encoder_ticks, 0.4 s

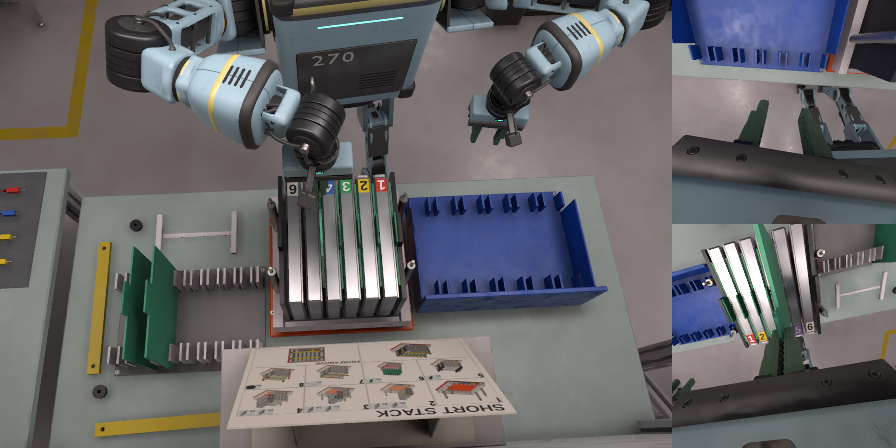R joints 137 28 -109 93 124 -90 65, 432 -133 1247, 0 0 -100, -10 -99 0, 3. L joints 129 62 -112 136 103 -84 55, 299 252 1100, 0 0 -100, -27 -96 0, 39. Torso joints 513. Base. Camera 845 -177 2119, -36 7 -93, 16 99 1
3612,2367,807,3107,3456,1027,2788,3,3512,2748,771,3597,3218,1098,2678,39,513,0,0,2048

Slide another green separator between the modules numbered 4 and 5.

3596,2375,802,3131,3439,1049,2800,0,3512,2748,771,3598,3218,1098,2679,39,513,0,0,2048
